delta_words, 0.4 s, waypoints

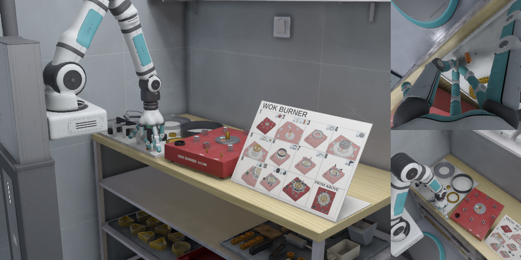R -180 587 1834, 0 100 0, 80 0 60, 8, tips 0 -12 147, 111 -36 130, 8 10 148, -7 9 148, -111 -36 131. Base. Camera 626, 0 28 96, 100 1 0

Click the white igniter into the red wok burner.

R left 1 down 1 close 8t500510494i492502507m494492494r504494494l508502507 B500500500
